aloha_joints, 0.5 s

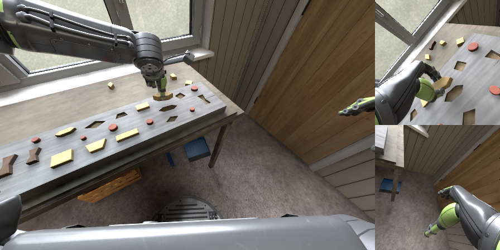R joints 114 113 -75 126 -89 91 -159, 278 -471 160, 1 0 -100, 99 -16 1, 96, tips 15 -12 123, 21 106 124, 4 106 125, -13 107 122, -28 104 102. L joints 130 21 -124 105 83 -64 93, 514 80 110, 1 1 -100, -98 -18 -1, 21, tips 15 -28 124, 23 -64 126, 6 -64 125, -10 -42 57, -22 -41 52. Torso joints 242. Base. Head -2 51. Camera 96 -5 425, 63 -2 -78, -4 -100 0
[2.268, 0.371, -2.161, 1.832, 1.449, -1.123, 1.629, 0.22, 0.015, -0.028, 0.124, 0.023, -0.064, 0.126, 0.006, -0.064, 0.125, -0.010, -0.042, 0.057, -0.022, -0.041, 0.052, 1.998, 1.973, -1.310, 2.205, -1.562, 1.589, -2.767, 1.00, 0.015, -0.012, 0.123, 0.021, 0.106, 0.124, 0.004, 0.106, 0.125, -0.013, 0.107, 0.122, -0.028, 0.104, 0.102, 0.242, 0.000, 0.000, 0.000, -0.041, 0.893]

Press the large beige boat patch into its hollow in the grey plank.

[2.266, 0.260, -2.169, 1.863, 1.488, -1.221, 1.902, 0.07, 0.019, -0.061, 0.111, 0.021, -0.045, 0.118, 0.005, -0.047, 0.117, -0.011, -0.042, 0.057, -0.021, -0.042, 0.051, 1.998, 1.972, -1.309, 2.206, -1.561, 1.590, -2.765, 1.00, 0.015, -0.012, 0.123, 0.021, 0.106, 0.124, 0.004, 0.106, 0.125, -0.013, 0.107, 0.122, -0.028, 0.104, 0.102, 0.242, 0.000, 0.000, 0.000, -0.041, 0.893]
